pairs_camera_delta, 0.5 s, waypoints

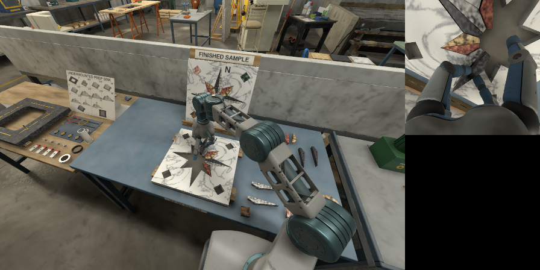R 4 45 824, 0 68 73, -91 -30 28, 12, tips 0 -16 157, 99 0 155, 0 14 157, -97 0 156. Base. Camera 697, 0 -68 -73

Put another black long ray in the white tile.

position x=-1 y=+8 z=+8 grip=-12 thumb thumb_x=+0 thumb_y=+8 thumb_z=-4 index index_x=+0 index_y=+0 index_z=+0 middle middle_x=+0 middle_y=-14 middle_z=-7 ring ring_x=-1 ring_y=+0 ring_z=+0 | base forward=+0 left=+0 turn_left=+0.0
